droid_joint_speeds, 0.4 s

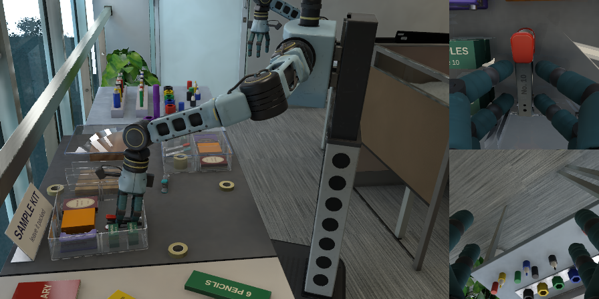R joints 118 107 -89 135 105 -115 -49, 271 -388 1061, 0 0 -100, 17 98 0, 90, tips 19 -53 131, 19 53 131, -19 53 131, -19 -53 131. L joints 62 89 -84 85 -100 59 -63, 410 601 828, 14 18 -97, 46 -88 -10, 19, tips 19 17 131, 19 -17 131, -19 -18 131, -19 18 131. Torso joints 681. Base. Camera -32 1424 1451, 21 -88 -42, -97 -25 4

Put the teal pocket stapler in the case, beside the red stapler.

[0.00, 0.00, 0.00, 0.00, 0.00, 0.00, 0.00, 0.19, 0.000, 0.000, 0.000, 0.000, 0.000, 0.000, 0.000, 0.000, 0.000, 0.000, 0.000, 0.000, 0.06, 0.07, 0.08, 0.08, 0.01, 0.14, -0.02, 0.82, 0.000, 0.000, 0.000, 0.000, 0.000, 0.000, 0.000, 0.000, 0.000, 0.000, 0.000, 0.000, 0.000, 0.000, 0.000, 0.000]
